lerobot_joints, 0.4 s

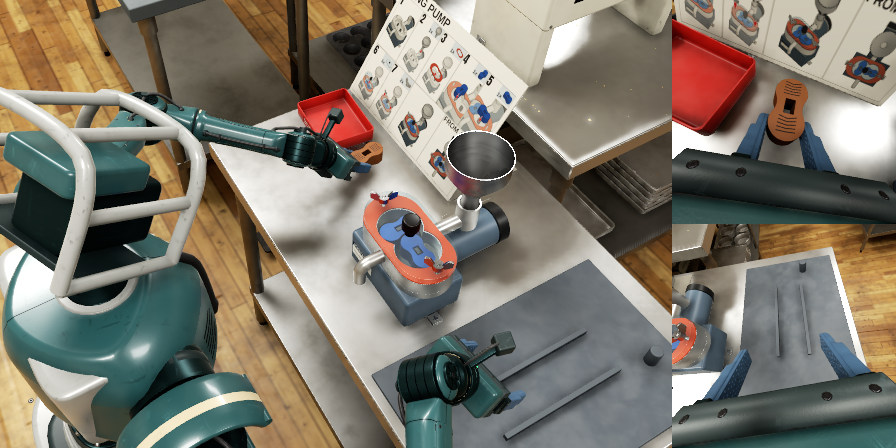R joints 77 77 -74 132 -127 68 57, 471 -285 219, 70 4 -71, 7 -100 1, 90. L joints 59 51 -77 89 26 -49 -112, 628 314 44, 74 9 -67, 14 -99 2, 41. Torso joints 385. Base. Camera 23 -556 1172, 33 52 -79, 85 -53 0
{"right_j1.pos": 76.5, "right_j2.pos": 77.0, "right_j3.pos": -73.7, "right_j4.pos": 132.4, "right_j5.pos": -126.6, "right_j6.pos": 67.7, "right_j7.pos": 56.6, "right_grip.pos": 82, "left_j1.pos": 58.6, "left_j2.pos": 51.0, "left_j3.pos": -77.3, "left_j4.pos": 88.8, "left_j5.pos": 26.3, "left_j6.pos": -48.7, "left_j7.pos": -112.3, "left_grip.pos": 37, "t1.pos": 384.6, "forward.pos": 0.0, "left.pos": 0.0, "turn_left.pos": 0.0}

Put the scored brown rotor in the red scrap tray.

{"right_j1.pos": 76.5, "right_j2.pos": 77.0, "right_j3.pos": -73.7, "right_j4.pos": 132.4, "right_j5.pos": -126.6, "right_j6.pos": 67.7, "right_j7.pos": 56.6, "right_grip.pos": 82, "left_j1.pos": 64.1, "left_j2.pos": 56.7, "left_j3.pos": -75.8, "left_j4.pos": 87.5, "left_j5.pos": 37.3, "left_j6.pos": -48.0, "left_j7.pos": -121.9, "left_grip.pos": 28, "t1.pos": 384.6, "forward.pos": 0.0, "left.pos": -0.2, "turn_left.pos": 0.0}
